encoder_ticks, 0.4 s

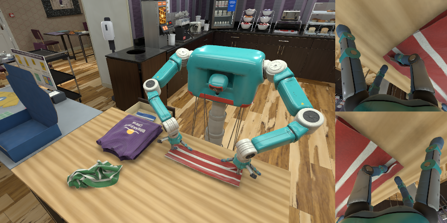R joints 64 27 -78 73 -92 84 56, 412 -120 822, -34 0 -94, -94 -1 34, 27, tips 0 -20 123, 92 0 112, 0 20 123, -94 0 111. L joints 55 46 -72 85 -94 85 50, 398 246 824, -34 -2 -94, 94 2 -34, 26, tips 0 20 123, 94 0 111, 0 -20 123, -90 0 114. Torso joints 509. Base. Camera 1112 249 1590, -71 -44 -55, -51 86 -2
2771,2352,1162,2876,1004,3008,2681,27,0,-20,123,92,0,112,0,20,123,-94,0,111,2669,2566,1231,3020,975,3020,2613,26,0,20,123,94,0,111,0,-20,123,-90,0,114,509,0,0,2048

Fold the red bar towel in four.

2768,2356,1161,2890,1003,3007,2689,27,0,-20,123,96,0,108,0,20,123,-97,0,107,2668,2568,1231,3024,975,3020,2616,26,0,20,123,97,0,108,0,-20,123,-94,0,110,509,0,0,2048
